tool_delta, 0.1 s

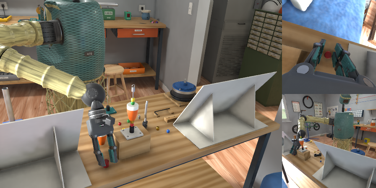R -91 574 650, 27 81 -52, -89 0 -46, 31. Camera 613, 2 44 90, 100 -5 0

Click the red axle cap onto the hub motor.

R500500499500500500500
